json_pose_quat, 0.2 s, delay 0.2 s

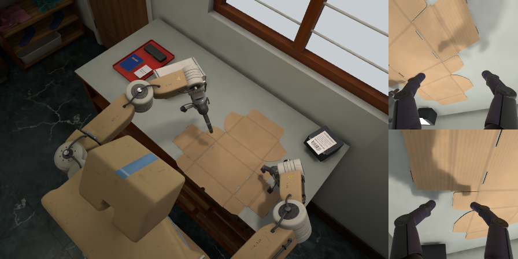R 570 -194 48, 20 20 -96, -3 98 20, 70, tips 0 -44 146, 0 43 146. L 564 182 126, 14 -20 -97, 50 86 -10, 115, tips 0 66 146, 0 -65 147. Base. Camera -29 -242 1227, 40 33 -85, 67 -74 2
{"right": {"position": [0.570, -0.194, 0.048], "rotation": [0.104, -0.004, 0.989, 0.102], "gripper": 0.070, "thumb": [0.000, -0.044, 0.146], "index": [0.000, 0.043, 0.146]}, "left": {"position": [0.564, 0.182, 0.126], "rotation": [0.095, 0.252, 0.960, -0.079], "gripper": 0.115, "thumb": [0.000, 0.066, 0.146], "index": [0.000, -0.065, 0.147]}, "base": [0.000, 0.000, 0.000]}

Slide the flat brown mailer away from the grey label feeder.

{"right": {"position": [0.571, -0.194, 0.049], "index": [0.000, 0.043, 0.147]}, "left": {"position": [0.577, 0.164, 0.099], "rotation": [0.102, 0.027, 0.989, -0.105], "gripper": 0.116, "thumb": [0.000, 0.067, 0.146], "index": [0.000, -0.066, 0.147]}}
